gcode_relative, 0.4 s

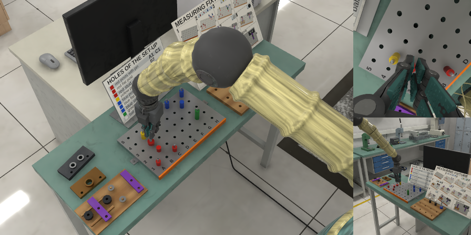R 834 -76 89, 1 0 -100, -92 -38 -1, 6. Camera 136 357 1212, 48 -38 -79, -64 -77 -3

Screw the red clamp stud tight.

G91 G1 X-8.0 Y-0.1 Z-0.1 A0.3 B0.2 C-37.7 S0.4
